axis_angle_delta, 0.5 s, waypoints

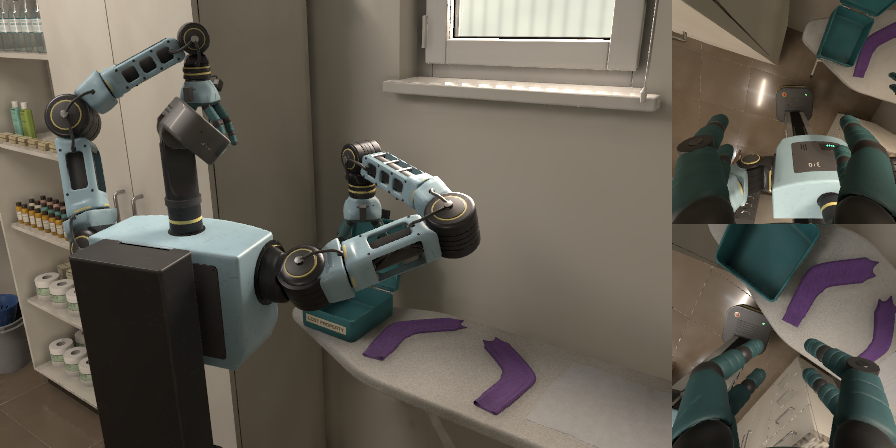R 377 -230 1145, 0 0 -100, 36 -93 0, 42, tips 19 -29 131, 19 29 131, -19 29 131, -19 -29 131. L 324 129 1394, 0 0 -100, 0 -100 0, 112, tips 19 66 131, 19 -66 131, -19 -66 131, -19 66 131. Base. Camera -840 -679 1679, 87 37 -34, 38 -93 -3

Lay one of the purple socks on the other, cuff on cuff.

right position: -0.2 -1.8 -11.3; rotation: 0.00 -0.01 1.00 42.2; gripper: 4.2; thumb: 0.0 0.0 0.0; index: 0.0 0.1 0.0; middle: 0.0 0.1 0.0; ring: 0.0 -0.1 0.0
left position: 0.0 0.0 0.0
base: 0.0 0.0 0.0
